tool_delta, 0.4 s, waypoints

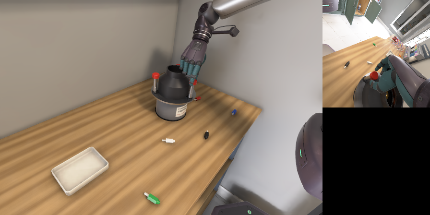R 144 288 588, 0 100 0, -41 0 -91, 20, tips 15 23 124, 15 72 125, 6 44 74, -10 40 66, -22 39 60. Base. Camera 483, 5 58 81, 100 -8 0

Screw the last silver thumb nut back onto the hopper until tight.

R499500499500500506480t500508500i500492500m500500500r500500499l501500500 B500500500
